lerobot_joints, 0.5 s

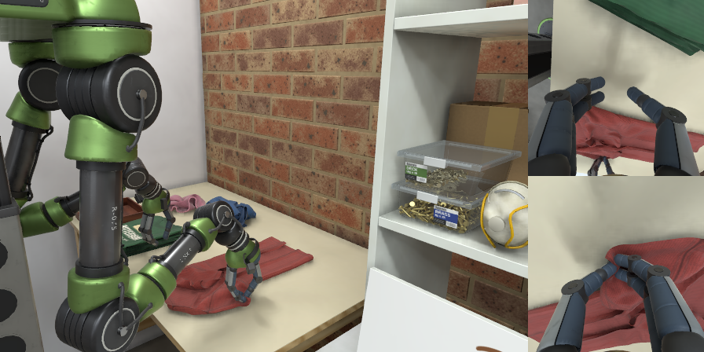R joints -23 -17 124 -25 -75 -141, 391 -137 18, 1 0 -100, -96 28 -1, 0, tips 0 -7 146, 12 6 146, -12 4 146. L joints -16 -30 144 -20 -79 -151, 315 195 83, 0 1 -100, 96 27 1, 31, tips 0 25 145, 12 -23 147, -12 -23 146. Torso joints 603. Base. Camera -131 -867 587, 61 75 -27, 78 -63 0
{"right_j1.pos": -23.0, "right_j2.pos": -17.4, "right_j3.pos": 124.5, "right_j4.pos": -24.8, "right_j5.pos": -75.1, "right_j6.pos": -141.4, "right_grip.pos": 0, "right_thumb_x.pos": 0.0, "right_thumb_y.pos": -7.2, "right_thumb_z.pos": 145.6, "right_index_x.pos": 11.5, "right_index_y.pos": 6.1, "right_index_z.pos": 145.9, "right_middle_x.pos": -11.5, "right_middle_y.pos": 4.4, "right_middle_z.pos": 146.3, "left_j1.pos": -15.7, "left_j2.pos": -30.3, "left_j3.pos": 144.1, "left_j4.pos": -20.2, "left_j5.pos": -78.6, "left_j6.pos": -151.4, "left_grip.pos": 24, "left_thumb_x.pos": 0.0, "left_thumb_y.pos": 24.5, "left_thumb_z.pos": 145.2, "left_index_x.pos": 11.5, "left_index_y.pos": -23.4, "left_index_z.pos": 146.5, "left_middle_x.pos": -11.5, "left_middle_y.pos": -23.3, "left_middle_z.pos": 146.3, "t1.pos": 603.1, "forward.pos": 0.0, "left.pos": 0.0, "turn_left.pos": 0.0}

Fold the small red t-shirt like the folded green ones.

{"right_j1.pos": -25.8, "right_j2.pos": -17.1, "right_j3.pos": 128.9, "right_j4.pos": -28.2, "right_j5.pos": -81.7, "right_j6.pos": -135.9, "right_grip.pos": 0, "right_thumb_x.pos": 0.0, "right_thumb_y.pos": 25.0, "right_thumb_z.pos": 124.5, "right_index_x.pos": 11.5, "right_index_y.pos": -16.9, "right_index_z.pos": 132.9, "right_middle_x.pos": -11.5, "right_middle_y.pos": -19.3, "right_middle_z.pos": 132.5, "left_j1.pos": -15.7, "left_j2.pos": -30.3, "left_j3.pos": 144.1, "left_j4.pos": -20.2, "left_j5.pos": -78.6, "left_j6.pos": -151.4, "left_grip.pos": 25, "left_thumb_x.pos": 0.0, "left_thumb_y.pos": 24.4, "left_thumb_z.pos": 145.2, "left_index_x.pos": 11.5, "left_index_y.pos": -23.6, "left_index_z.pos": 146.3, "left_middle_x.pos": -11.5, "left_middle_y.pos": -24.0, "left_middle_z.pos": 146.7, "t1.pos": 603.1, "forward.pos": -0.1, "left.pos": 0.0, "turn_left.pos": 0.0}
